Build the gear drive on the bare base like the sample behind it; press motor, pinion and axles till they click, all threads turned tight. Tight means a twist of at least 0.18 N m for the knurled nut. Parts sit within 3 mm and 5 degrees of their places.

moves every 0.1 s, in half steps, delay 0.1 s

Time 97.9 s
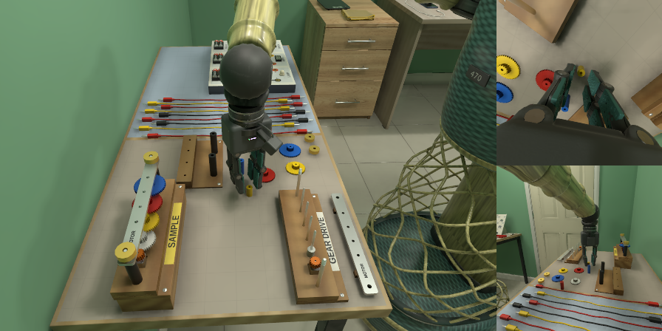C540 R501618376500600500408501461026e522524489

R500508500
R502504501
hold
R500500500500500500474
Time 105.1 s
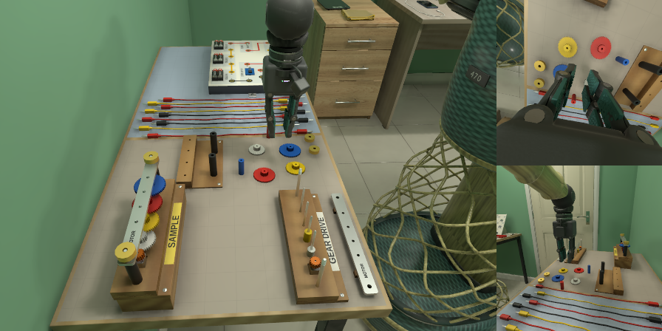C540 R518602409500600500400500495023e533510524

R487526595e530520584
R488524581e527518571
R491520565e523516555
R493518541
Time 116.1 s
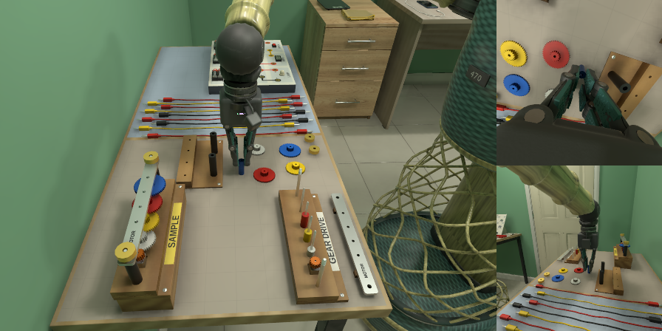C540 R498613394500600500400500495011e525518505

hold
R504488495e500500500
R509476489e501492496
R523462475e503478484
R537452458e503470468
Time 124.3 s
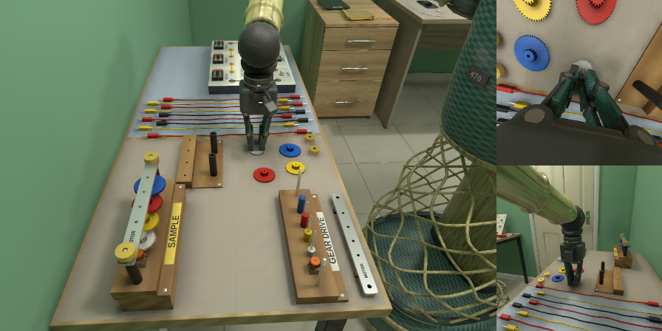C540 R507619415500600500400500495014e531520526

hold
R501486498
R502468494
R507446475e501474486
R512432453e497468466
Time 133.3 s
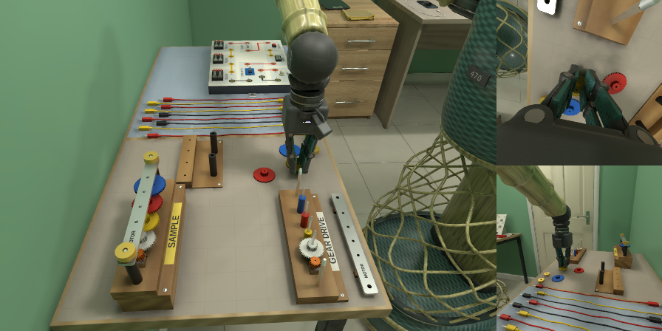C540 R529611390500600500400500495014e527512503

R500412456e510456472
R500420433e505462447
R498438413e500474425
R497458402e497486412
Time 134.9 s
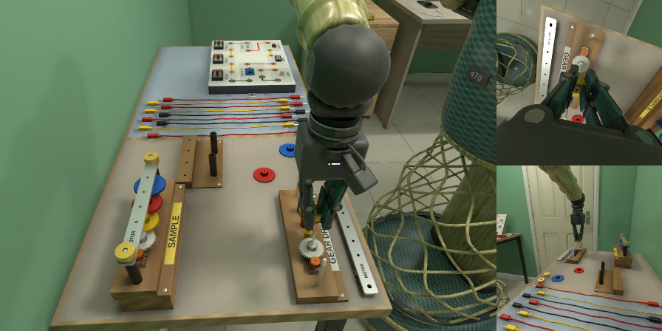C540 R528596336500600500400500495014e529509453

hold
R502504501
R502510501
R500510500
R501508498
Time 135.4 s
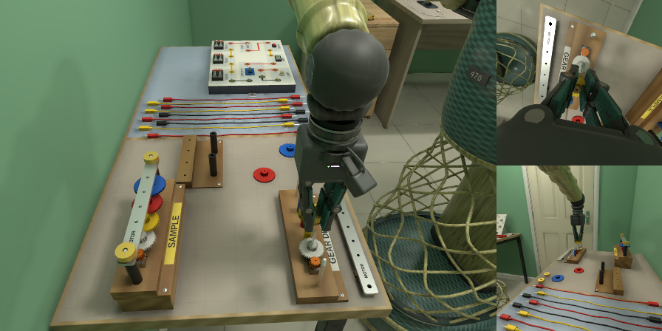C540 R528597336500600500400500495014e528509453

R501506498
R500504500
R500502500
hold
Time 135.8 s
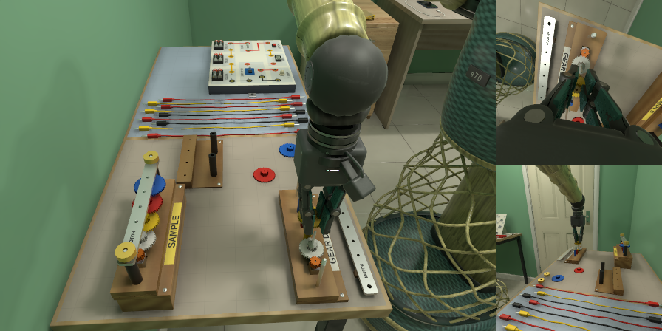C540 R528599336500600500400500495014e528510453

hold
R500510500e496512502
R500522500e494518501
R500532500e496516499
R500534500e495518496
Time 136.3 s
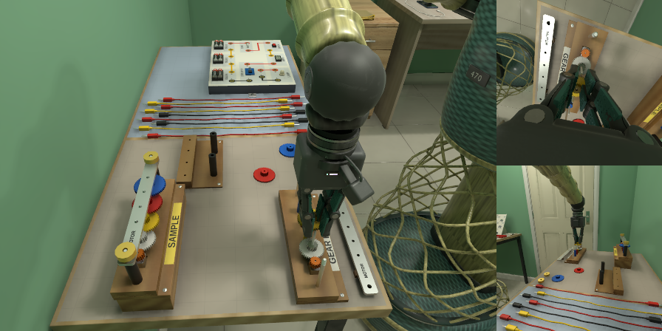C540 R528602336500600500400500495014e527513452

R500528500
R500518500
R500510500
R502506501500500500510
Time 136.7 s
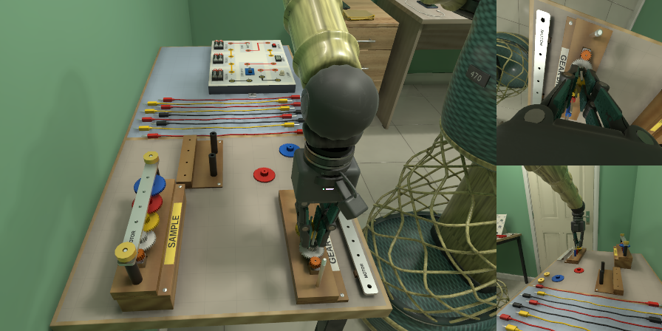C540 R528607336500600500400500495014e527515452

R500502500
hold
hold
hold
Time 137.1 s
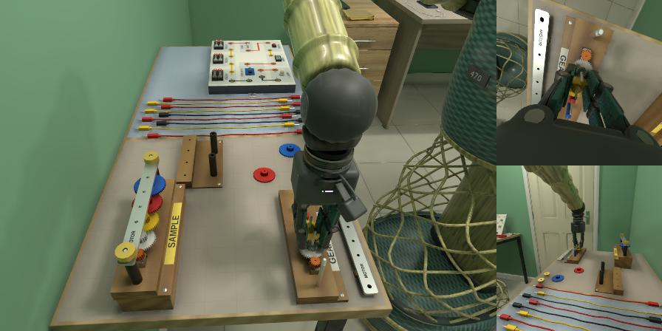C540 R528608336500600500400500495024e527515452

hold
R500486500
R502470501
R502448501e504478511
R499432504500500500503e506472515
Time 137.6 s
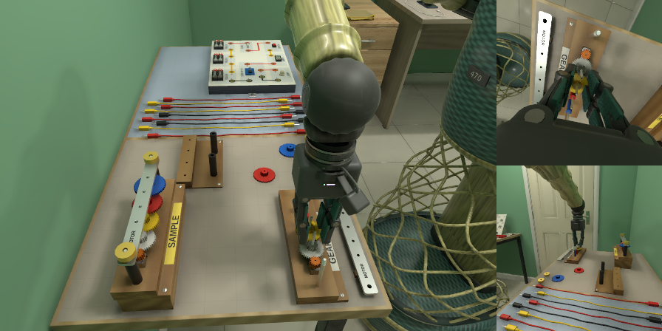C540 R528601336500600500400500495024e528512453

R491436524e505468532
R485450547e500472554
R476470571e495482573
R469490588e492492586
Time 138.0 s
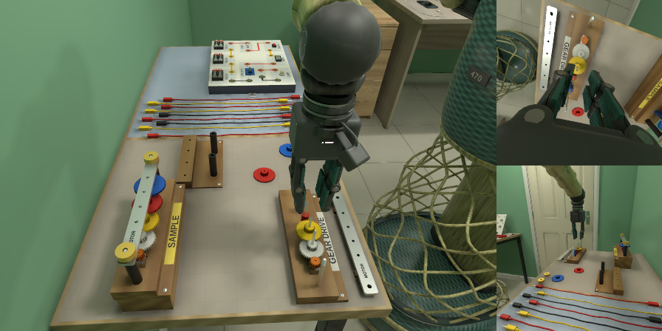C540 R524590346500600500400500495027e528506464

R467508594e492500592
R468518593500500500500e493506590
R469526591e496512584
R469532588e497518580
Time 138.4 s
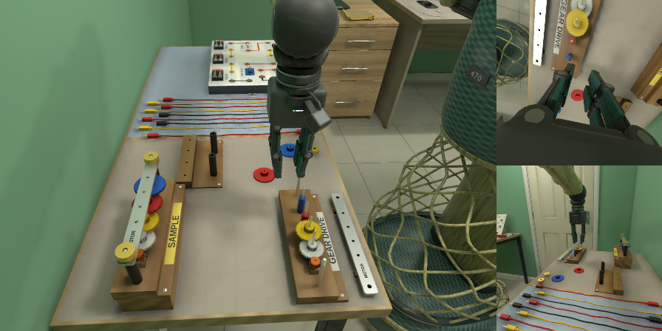C540 R517594367500600500400500495027e526507484

R471542582e499518574
R473548574e499522564
R483548553e497526542
R489548532
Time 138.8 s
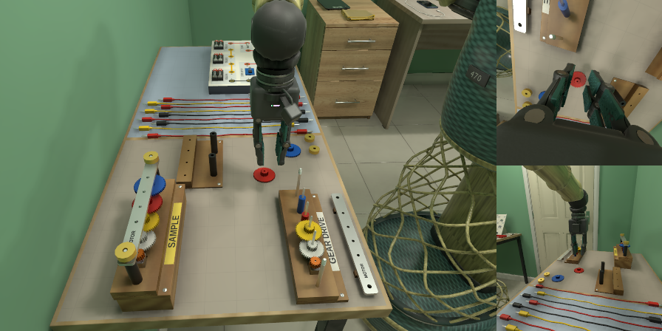C540 R512604383500600500400500495027e526512498

R494536513
R500524503
R501512498
R501506498
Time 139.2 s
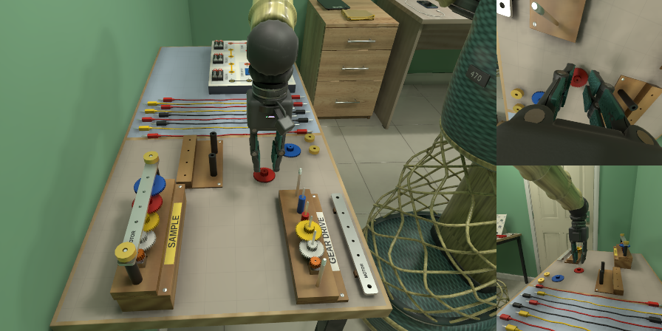C540 R511610384500600500400500495027e525514498

R500502500
hold
hold
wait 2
R501510498
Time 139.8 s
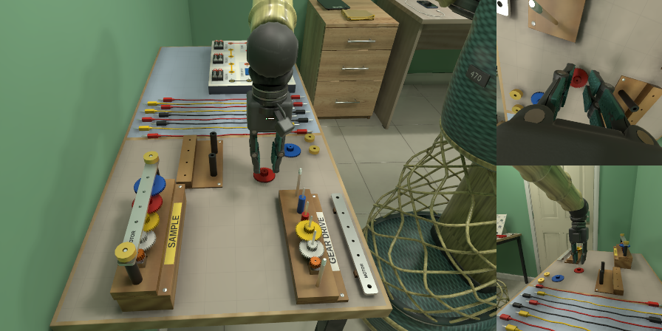C540 R511610385500600500400500495027e525515498

R501520498e496516499
R498530499
R497534500
R500528500
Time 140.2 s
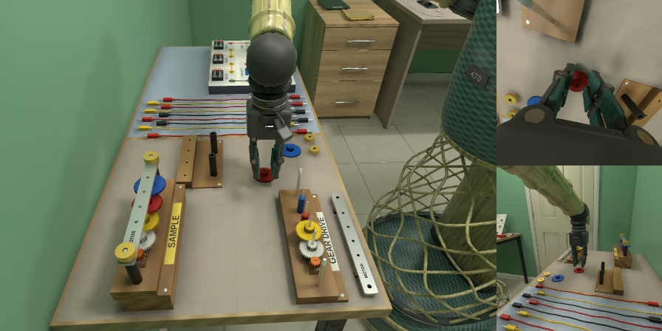C540 R511616384500600500400500495027e524518497

R502518501
R500510500
hold
hold
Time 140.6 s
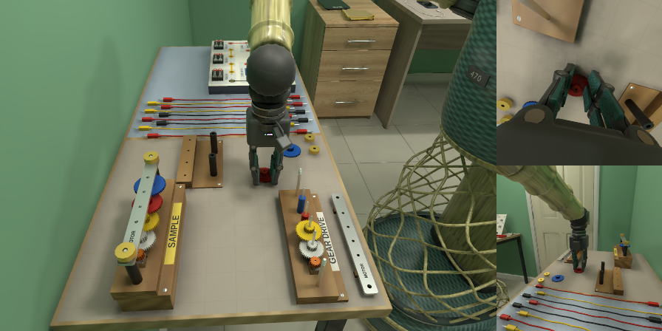C540 R511619384500600500400500495027e524519497

R501498498500500500473
hold
R500500500
hold
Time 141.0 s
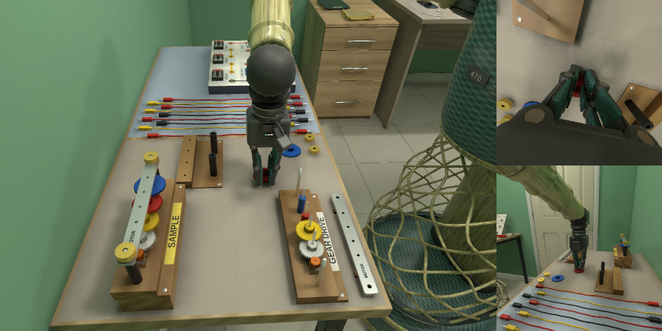C540 R511619384500600500400500495014e524519497

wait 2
R500488500
R501472498e502492507
R504448493e506478502
R507430485e508468496
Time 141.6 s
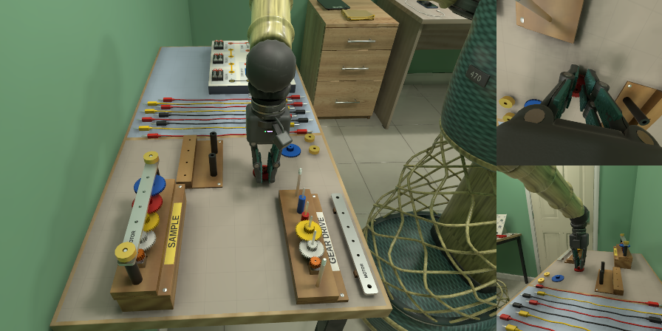C540 R511614384500600500400500495014e525516497

R514420470e510460482
R520422454e508460468
R525432438e506464451
R531446427e505470437
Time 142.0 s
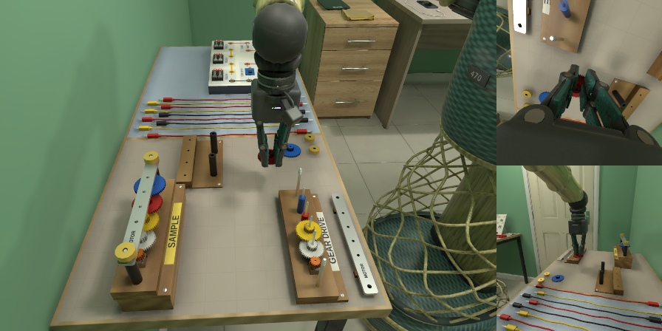C540 R514597376500600500400500495014e526508491

R534464417e503482427
R534478414e502492422
R536494415e503498420
R533504421e504502423
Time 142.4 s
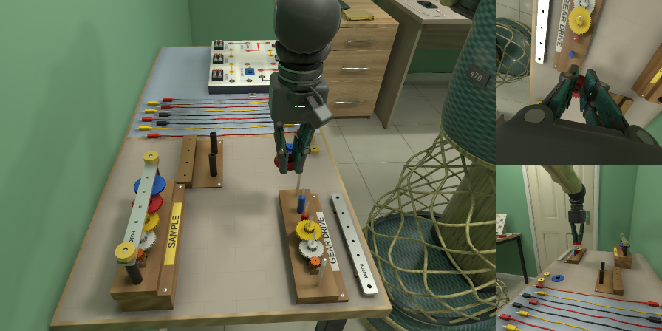C540 R521591358500600501400500495014e527505473

R528512435e502508437
R519518451e501512452
R513520472
R504516488
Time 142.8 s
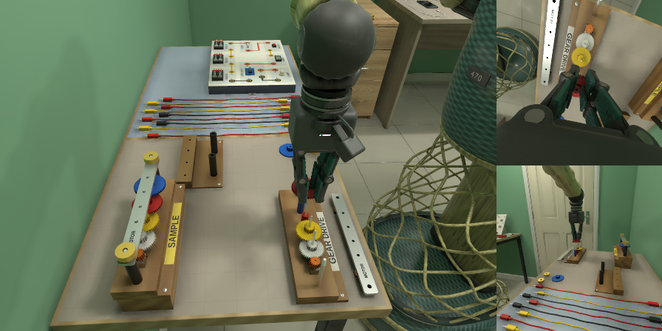C540 R527594345500600501400500495014e528507462

R503510497
R501506498
hold
hold
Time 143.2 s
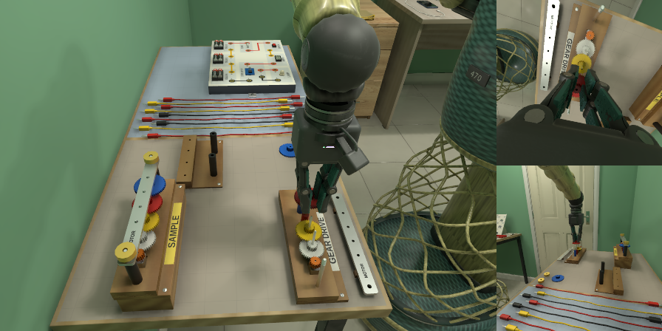C540 R527596344500600500400500495014e527508461

hold
R499504502
R500508500
R500510500
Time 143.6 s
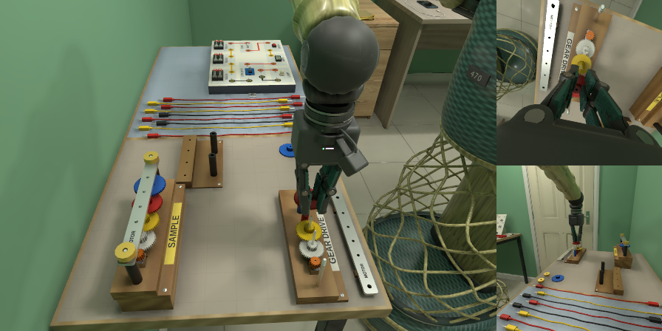C540 R527597344500600500400500495014e527508461

R500508500
R500506500
R500504500
hold
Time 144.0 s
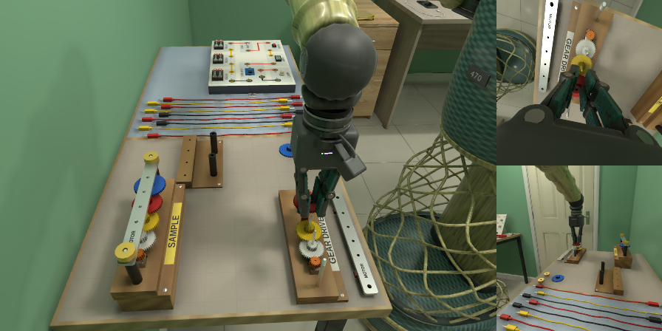C540 R527598344500600500400500495014e527509461

hold
R502500501
hold
R500502500
R501514498
R501528498e494520498
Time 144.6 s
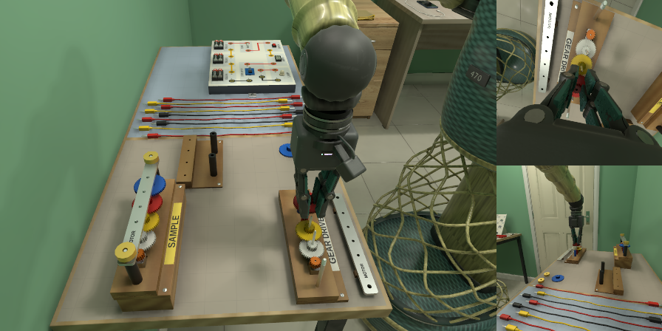C540 R527600344500600500400500495014e527509460

R500532500
R502526501
R502516501
R500508500500498500510
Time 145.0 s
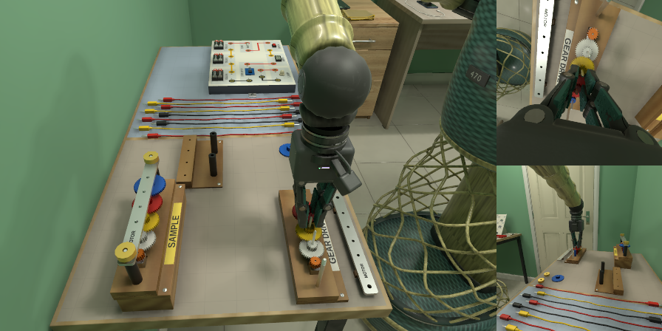C540 R527605344500600500400500495014e526512460

hold
hold
hold
hold
hold
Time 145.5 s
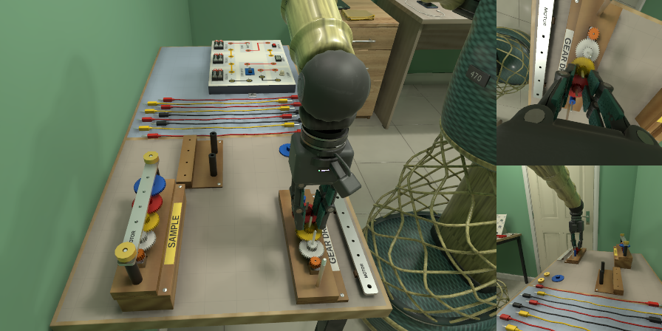C540 R527606344500600500400500494024e526513460

R500484500
R500466500
R502444501e506476512
R502434510500502500503e506472521
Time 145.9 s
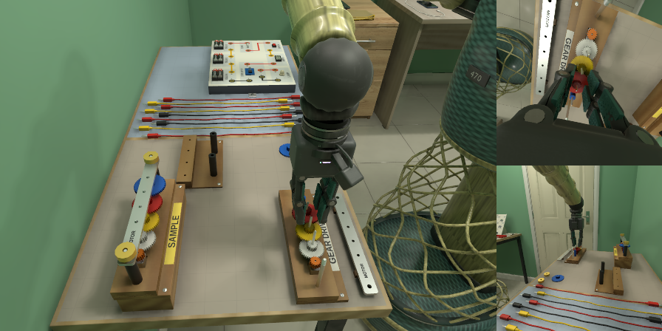C540 R527599344500600500400500494024e527509461

R501444534e506470541
R501464562e501478565
R500488588e499486587
R501508604e500492598
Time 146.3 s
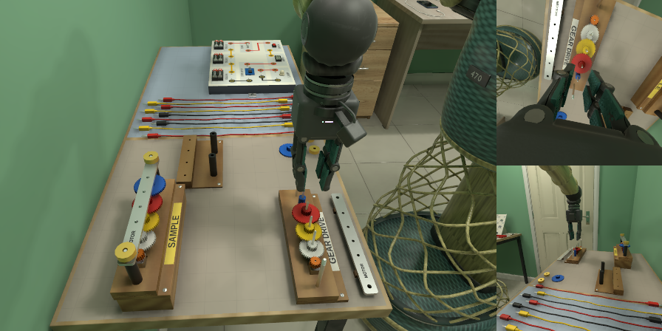C540 R527590357500600500400500495027e527504475

R501522607e500502601
R501528604e502508599
R501534604e504512599
R499538602e508514594
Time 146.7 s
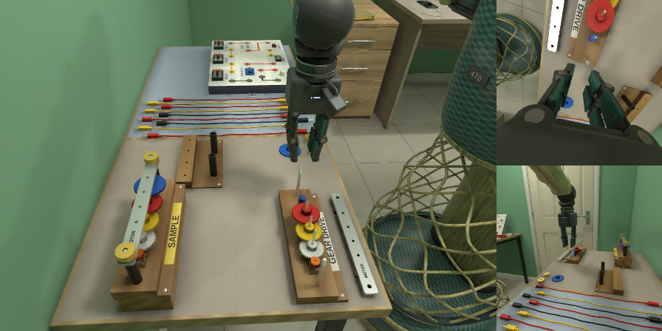C540 R527596381500600499400500495027e528505497

R500540601e511518591
R501542594e513520585
R501540578e511520571
R499534561e510518554
